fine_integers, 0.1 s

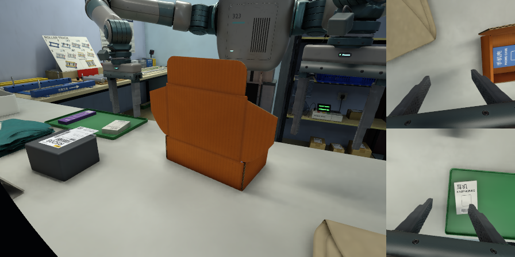R 506 -338 77, 0 1 -100, -4 -100 -1, 84. L 623 256 146, 0 0 -100, -23 -97 0, 96. Base. Camera 1093 171 311, -86 -36 -37, -40 92 2
50590,-33767,7703,-31283,688,-64,8439,62299,25585,14620,31201,-3561,-27,9642,0,0,0

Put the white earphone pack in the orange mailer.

50341,-38189,6709,-31264,-3005,-43,8439,62315,25551,14681,31198,-3560,-23,9643,6,-3,0
